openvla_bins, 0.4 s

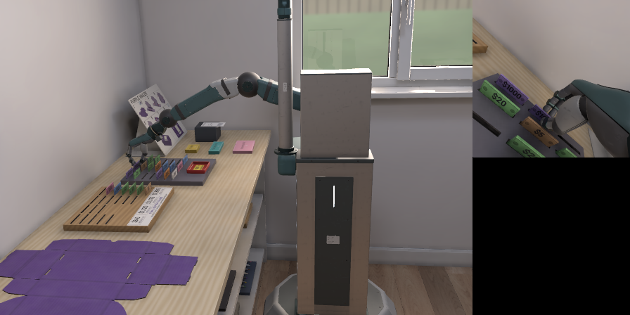R -414 21 2101, -13 94 33, -98 -17 10, 10, tips 15 34 124, 24 59 125, 6 59 126. Base. Camera 698, -4 -95 -31

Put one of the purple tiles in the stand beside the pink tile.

128 128 128 128 128 128 0 128 131 128 128 123 128 128 123 127 128 128 128
